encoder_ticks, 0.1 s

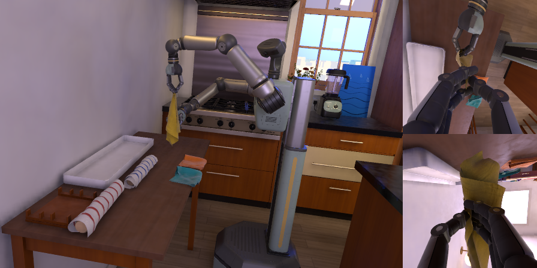R joints 92 36 -121 94 16 21 -6, 607 60 144, 17 96 -21, -98 18 0, 0, tips 0 -7 146, 23 -2 144, 0 9 148, -23 0 144. L joints 139 -5 -146 60 -76 77 143, 588 85 341, -12 -5 -99, -98 -13 12, 0, tips 0 5 144, 23 6 144, 0 -9 150, -23 2 144. Torso joints 684. Base. Camera 232 1675 545, 11 -96 -27, -99 -14 8
3091,2458,677,3121,2232,2292,1981,0,0,-7,146,23,-2,144,0,9,148,-23,0,144,3635,1990,388,2732,1185,2930,3674,0,0,5,144,23,6,144,0,-9,150,-23,2,144,684,0,0,2048

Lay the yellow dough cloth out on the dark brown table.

3091,2458,677,3121,2232,2293,1981,0,0,6,139,23,-1,145,0,-4,143,-23,-1,144,3635,1990,388,2732,1185,2930,3674,0,0,-3,139,23,5,144,0,5,144,-23,3,144,684,0,0,2048
